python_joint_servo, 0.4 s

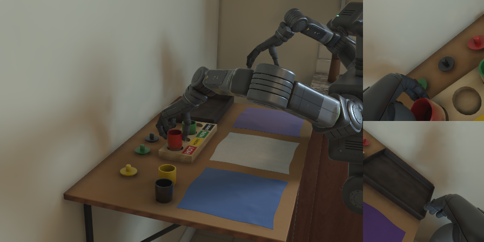R joints 117 56 -75 117 -94 88 -131, 454 -195 1083, 0 0 -100, 97 22 0, 96, tips 15 -12 123, 21 106 124, 4 106 125, -13 107 122, -28 104 102. L joints -24 122 30 111 81 -54 61, 515 356 970, 0 0 -100, -97 -22 0, 43, tips 15 -16 124, 23 -74 125, 6 -74 125, -10 -43 56, -22 -42 51. Torso joints 211. Base. Camera -210 1457 1531, 50 -79 -36, -84 -54 1
right.servo_j([2.047, 0.975, -1.317, 2.038, -1.634, 1.541, -2.281])
right.gripper.move(0.096)
right.move_thumb(0.015, -0.012, 0.123)
right.move_index(0.021, 0.106, 0.124)
right.move_middle(0.004, 0.106, 0.125)
right.move_ring(-0.013, 0.107, 0.122)
right.move_little(-0.028, 0.104, 0.102)
left.servo_j([-0.417, 2.123, 0.517, 1.929, 1.411, -0.939, 1.069])
left.gripper.move(0.043)
left.move_thumb(0.015, -0.016, 0.124)
left.move_index(0.023, -0.074, 0.125)
left.move_middle(0.006, -0.074, 0.125)
left.move_ring(-0.010, -0.043, 0.056)
left.move_little(-0.022, -0.042, 0.051)
torso.move(0.211)
base.move(0.000, 0.000, 0.000)

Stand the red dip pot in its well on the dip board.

left.servo_j([-0.444, 2.121, 0.506, 1.941, 1.370, -0.915, 1.104])
left.gripper.move(0.028)
left.move_thumb(0.016, -0.030, 0.122)
left.move_index(0.023, -0.067, 0.124)
left.move_middle(0.006, -0.066, 0.123)
left.move_ring(-0.010, -0.044, 0.055)
left.move_little(-0.021, -0.041, 0.051)
